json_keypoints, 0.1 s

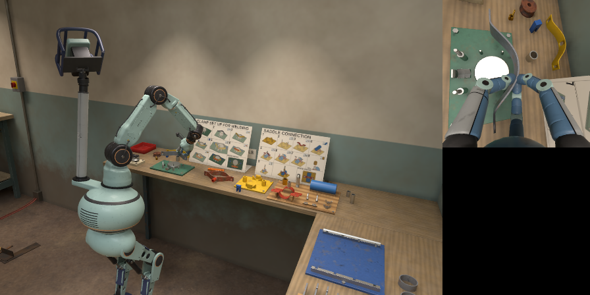R 461 -74 944, 25 61 -75, 88 -46 -8, 0, tips 0 -9 146, 5 4 146, -5 4 146. Base. Camera -1265 -1182 1685, 86 40 -32, 43 -90 3
{"arm": {"points": [430.5, -148.0, 1034.1, 451.7, -69.8, 945.0, 469.4, -79.0, 943.4], "thumb": [0.0, -9.0, 145.9], "index": [5.0, 3.6, 145.8], "middle": [-5.2, 4.3, 145.6]}, "base": [0.0, 0.0, 0.000]}

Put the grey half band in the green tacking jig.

{"arm": {"points": [430.2, -148.4, 1028.3, 440.8, -64.6, 940.2, 480.1, -85.0, 936.6], "thumb": [0.0, 12.4, 131.7], "index": [-21.1, -12.1, 122.7], "middle": [20.4, -12.0, 123.2]}, "base": [0.1, -0.1, 0.000]}
